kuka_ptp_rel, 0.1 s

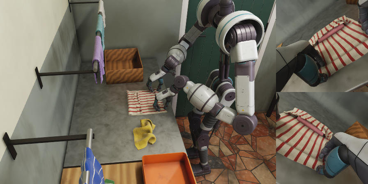R joints 14 43 -52 132 -3 -81 64, 401 -107 821, 1 0 -100, 100 0 1, 24, tips 21 36 153, 30 81 155, 6 81 155. L joints 0 32 -37 133 -7 -81 48, 387 107 821, -1 1 -100, -100 -1 1, 24, tips 21 -35 153, 30 -80 154, 6 -80 155. Torso joints 567. Base. Camera 666 1351 1913, -7 -79 -60, -100 10 -1

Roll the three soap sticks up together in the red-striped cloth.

R: PTP_REL {A1 0.00, A2 -0.01, A3 0.00, A4 0.03, A5 -0.05, A6 -0.01, A7 0.00}
R: GRIP(24.5)
L: PTP_REL {A1 -0.02, A2 0.01, A3 0.00, A4 0.01, A5 -0.05, A6 0.04, A7 0.01}
L: GRIP(24.5)
